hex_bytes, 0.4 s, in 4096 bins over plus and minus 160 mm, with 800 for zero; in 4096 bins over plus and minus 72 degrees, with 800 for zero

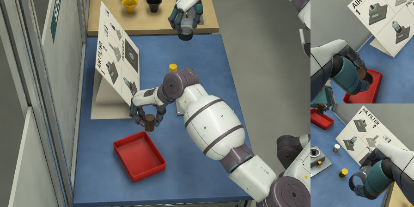R 139 1061 1489, 0 100 0, -92 0 -39, 46, tips 22 24 153, 29 91 155, 6 91 155. L -14 1127 1035, 1 100 -1, 95 -1 -31, 23, tips 21 -28 153, 31 -74 154, 6 -68 154. Camera 2126, 1 71 70, 100 -1 0

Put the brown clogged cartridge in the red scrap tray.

8007FF800800800800BCA7EF8017FE8008008008008008004CC71E98F80680284CEE7800800800800800800800800800
